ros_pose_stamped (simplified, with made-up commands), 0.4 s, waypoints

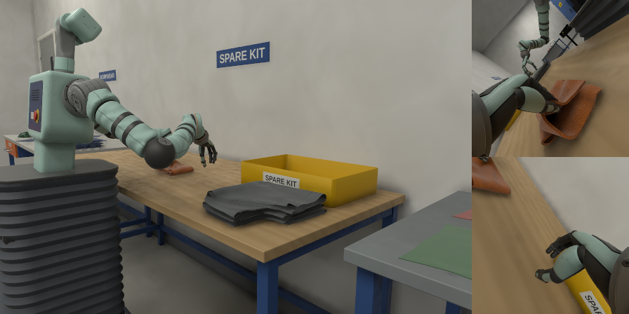R 490 -244 107, 13 5 -99, 92 37 14, 37, tips 13 14 104, 17 64 105, 3 64 105. L 540 165 48, -9 -40 -91, 31 86 -40, 0, tips 11 -32 106, 16 -45 106, 3 -43 105. Base. Camera -288 -1369 349, 63 76 -16, 77 -63 0
right_pose: {position: {x: 0.4903, y: -0.2439, z: 0.1066}, orientation: {x: 0.559, y: 0.826, z: 0.056, w: 0.038}}
right_gripper: {position: 0.0367}
right_thumb: {thumb_x: 0.0128, thumb_y: 0.0144, thumb_z: 0.1043}
right_index: {index_x: 0.0174, index_y: 0.0637, index_z: 0.1053}
right_middle: {middle_x: 0.0030, middle_y: 0.0638, middle_z: 0.1051}
left_pose: {position: {x: 0.5399, y: 0.1650, z: 0.0480}, orientation: {x: -0.164, y: -0.964, z: 0.208, w: 0.010}}
left_gripper: {position: 0.0000}
left_thumb: {thumb_x: 0.0112, thumb_y: -0.0323, thumb_z: 0.1060}
left_index: {index_x: 0.0155, index_y: -0.0450, index_z: 0.1061}
left_middle: {middle_x: 0.0033, middle_y: -0.0430, middle_z: 0.1055}
base: {forward: 0.0000, left: 0.0000, turn_left: 0.000}

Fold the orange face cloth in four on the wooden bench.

right_pose: {position: {x: 0.4897, y: -0.2447, z: 0.1066}, orientation: {x: 0.559, y: 0.826, z: 0.057, w: 0.038}}
right_gripper: {position: 0.0378}
right_thumb: {thumb_x: 0.0128, thumb_y: 0.0145, thumb_z: 0.1043}
right_index: {index_x: 0.0173, index_y: 0.0636, index_z: 0.1053}
right_middle: {middle_x: 0.0032, middle_y: 0.0645, middle_z: 0.1050}
left_pose: {position: {x: 0.5468, y: 0.1671, z: 0.0480}, orientation: {x: -0.230, y: -0.963, z: 0.144, w: -0.003}}
left_gripper: {position: 0.0006}
left_thumb: {thumb_x: 0.0142, thumb_y: -0.0531, thumb_z: 0.0988}
left_index: {index_x: 0.0162, index_y: -0.0306, index_z: 0.1010}
left_middle: {middle_x: 0.0039, middle_y: -0.0381, middle_z: 0.1032}
base: {forward: -0.0001, left: 0.0004, turn_left: 0.001}
